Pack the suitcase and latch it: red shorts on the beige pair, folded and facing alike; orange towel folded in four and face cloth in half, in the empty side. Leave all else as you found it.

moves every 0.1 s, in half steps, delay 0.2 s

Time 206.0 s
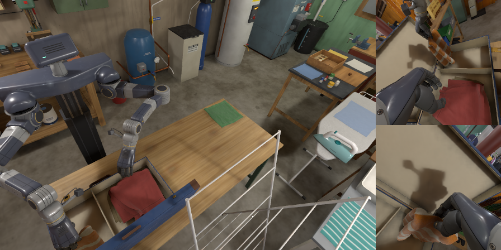C547 R409735302500600500560500420003t509531624i521548625m503550627r487549623l473549609e319697351 L439737383500600500521500598030t515476624i521431626m504431626r487430622l472429610e479688479

R517502479
R510510488
R505516495
R502520498
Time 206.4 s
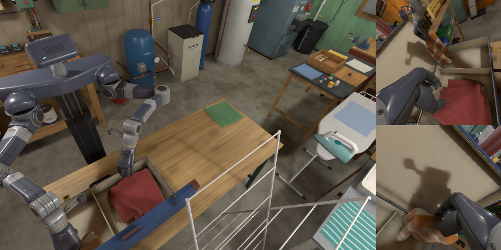C547 R412736296500600500561500420003t509531624i521548625m503550627r487549623l473549609e325697350 L439736383500600500521500598030t515476624i521431626m504431626r487430622l472429610e479689479

R502520500
R500512500
hold
hold
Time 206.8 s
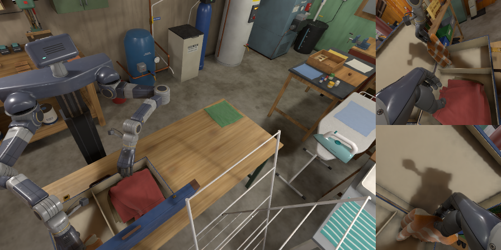C547 R413741296500600500561500420003t509531624i521548625m503550627r487549623l473549609e326699351 L439736383500600500521500598030t515476624i521431626m504431626r487430622l472429610e479689479

hold
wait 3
R490500514
R482502525
R478502528e472504501
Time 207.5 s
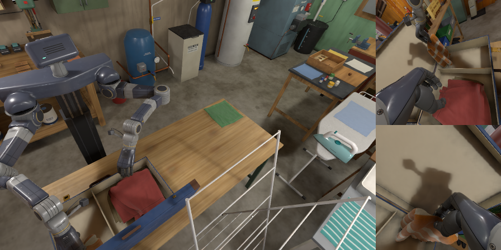C547 R413741295500600500560500420003t509531624i521548625m503550627r487549623l473549609e326699351 L439736383500600500521500598030t515476624i521431626m504431626r487430622l472429610e479689479

R478500528e476502500
R480502528e480500499
R480504528
R480502526
